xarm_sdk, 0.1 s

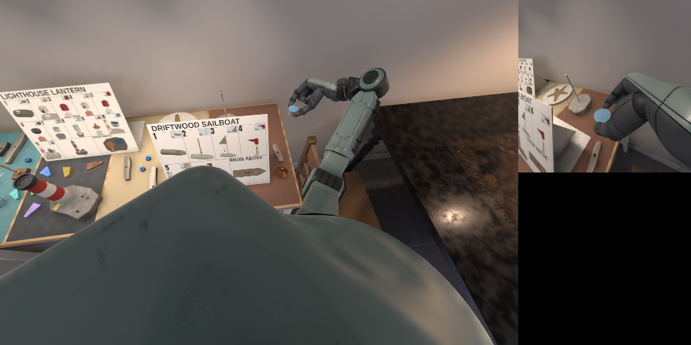R 516 415 238, -66 22 -72, 32 95 0, 19, tips 20 30 149, 20 82 150, 8 54 76, -13 51 68. Base. Head 53 63. Camera 74 52 787, 27 37 -89, 80 -60 0
arm.set_servo_cartesian([516.1, 415.1, 238.4, -179.6, -44.1, 161.0])
arm.set_gripper_position(139)
arm.move_thumb(20.0, 29.9, 148.5)
arm.move_index(20.0, 81.5, 150.0)
arm.move_middle(8.3, 54.3, 76.1)
arm.move_ring(-13.3, 51.5, 68.1)
base.move(0.0, 0.0, 0.0)
head.move(53.0, 62.7)

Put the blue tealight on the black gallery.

arm.set_servo_cartesian([512.6, 414.6, 240.4, -179.8, -43.9, 161.1])
arm.set_gripper_position(27)
arm.move_thumb(21.2, 39.9, 146.5)
arm.move_index(21.0, 72.7, 148.2)
arm.move_middle(8.3, 54.4, 76.2)
arm.move_ring(-13.3, 51.6, 68.1)
base.move(-28.2, 0.6, -2.4)
